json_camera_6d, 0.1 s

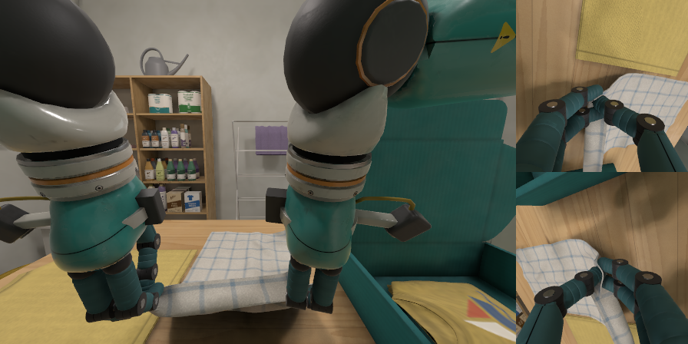R 55 138 211, 1 89 46, -18 45 -87, 0, tips 0 -6 145, 12 2 147, -12 3 147. L -133 139 204, -1 90 44, -17 -44 88, 0, tips 0 -1 142, 12 -7 149, -12 -1 142. Base. Head 0 9. Camera 278, 0 -99 -15
{"right": {"position": [0.055, 0.138, 0.211], "rotation": [0.983, 0.072, -0.167, -0.182, 0.453, -0.873], "gripper": 0.000, "thumb": [0.000, -0.006, 0.145], "index": [0.012, 0.002, 0.147], "middle": [-0.012, 0.003, 0.147]}, "left": {"position": [-0.133, 0.139, 0.204], "rotation": [-0.985, 0.068, -0.160, -0.173, -0.438, 0.882], "gripper": 0.000, "thumb": [0.000, -0.001, 0.142], "index": [0.012, -0.007, 0.149], "middle": [-0.012, -0.001, 0.142]}, "base": [0.000, 0.000, 0.000], "head": [0.000, 0.150]}

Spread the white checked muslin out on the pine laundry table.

{"right": {"position": [0.055, 0.157, 0.197], "rotation": [0.983, 0.061, -0.171, -0.181, 0.407, -0.895], "gripper": 0.000, "thumb": [0.000, 0.015, 0.133], "index": [0.012, -0.015, 0.138], "middle": [-0.012, -0.014, 0.138]}, "left": {"position": [-0.133, 0.156, 0.189], "rotation": [-0.985, 0.059, -0.164, -0.174, -0.391, 0.904], "gripper": 0.000, "thumb": [0.000, -0.025, 0.125], "index": [0.012, 0.022, 0.131], "middle": [-0.012, 0.012, 0.134]}, "base": [0.000, 0.000, 0.000], "head": [0.000, 0.152]}
